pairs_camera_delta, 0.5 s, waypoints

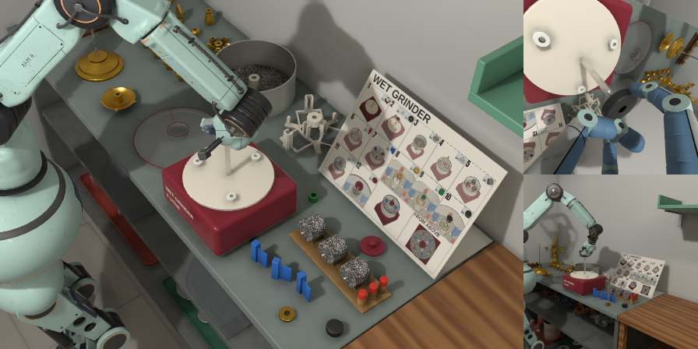R -73 -86 1600, -18 12 98, -23 -97 7, 51, tips 0 28 102, 33 17 148, -31 16 147. Base. Camera 1365, 0 -69 -73

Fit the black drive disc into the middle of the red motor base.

position x=+2 y=+52 z=+55 rotation rx=+0.0 ry=+0.1 rz=+0.0 grip=-15 thumb thumb_x=+0 thumb_y=+0 thumb_z=-1 index index_x=-14 index_y=-3 index_z=-3 middle middle_x=+14 middle_y=-3 middle_z=-3 | base forward=+0 left=+0 turn_left=+0.0
